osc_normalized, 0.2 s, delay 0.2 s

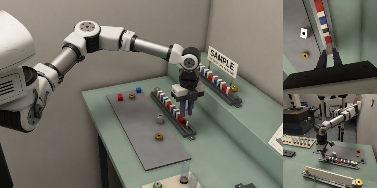R 788 -154 82, 1 -1 -100, 94 -35 2, 19. Base. Camera 5 -752 751, 58 63 -52, 74 -67 1

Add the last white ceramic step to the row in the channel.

[0.005, 0.005, -0.085, 0.000, 0.000, 0.007, 0.80, 0.000, 0.000, 0.000]
